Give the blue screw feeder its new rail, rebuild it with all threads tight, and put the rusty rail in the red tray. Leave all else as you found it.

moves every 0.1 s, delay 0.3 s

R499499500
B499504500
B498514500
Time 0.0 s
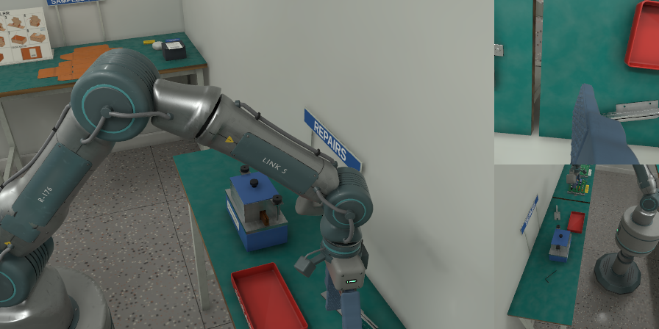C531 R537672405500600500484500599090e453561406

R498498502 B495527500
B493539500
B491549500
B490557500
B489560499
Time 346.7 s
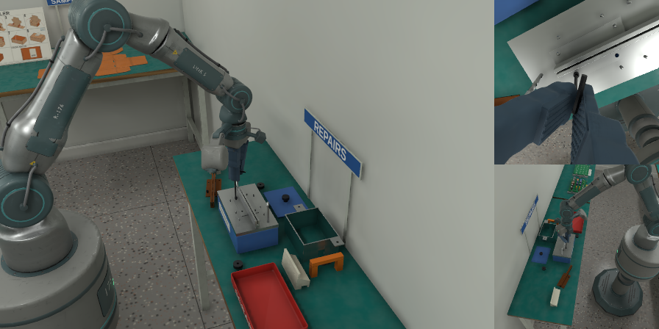C531 R484682532497600502460501408002e422558492

hold
R499500499500506500500
R499499499500516500500
R499498499500522500500
R498499499500524500500
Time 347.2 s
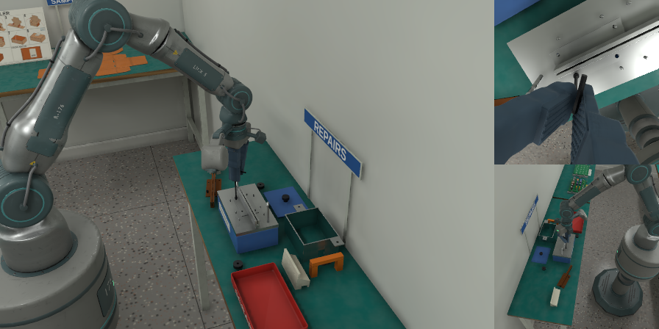C531 R484682532497600502456500410002e422558492

R498499499500525500500
R498499499500525500500
R499499499501524500500
R499499499501524500500
R499499499500525500500
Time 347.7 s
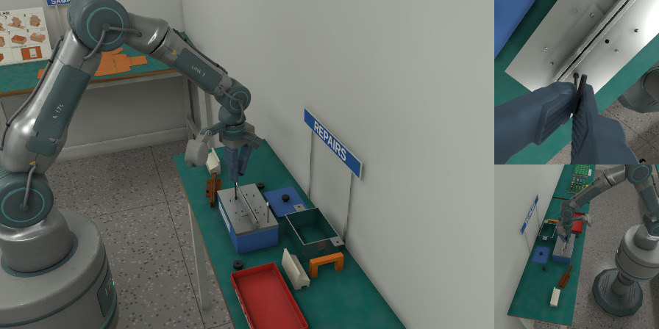C531 R484682532499600502421500438002e421558492

R499500499500525500500
R498500499500524500500
R498499499500524500500
R499499499500516500500
R499499498501501500500
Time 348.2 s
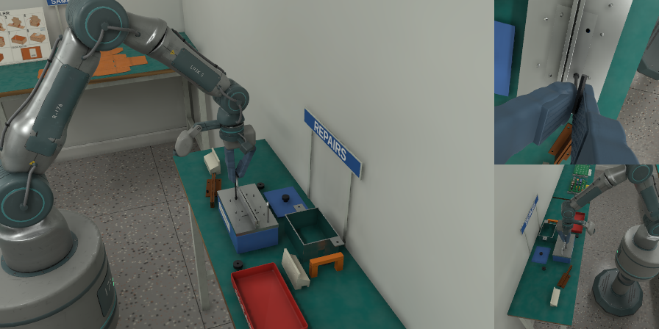C531 R483683532500600503402501481002e420557492

R499499498501490500500
R499499499500487500500
R500499499499490500500
R500499499500495500500
hold
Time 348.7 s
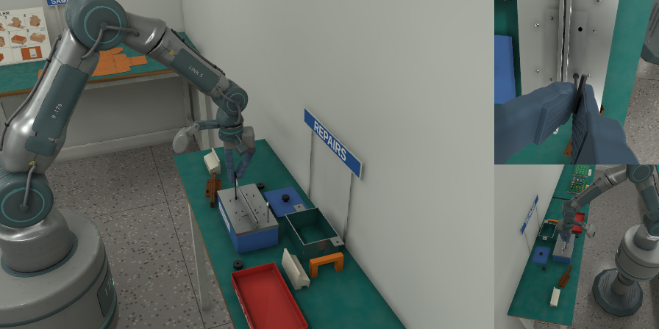C531 R483683532500600504401501483002e420557491

hold
R499499499500500500500
R499499499500512500500
R498499499500534500500
R498499499500549500500
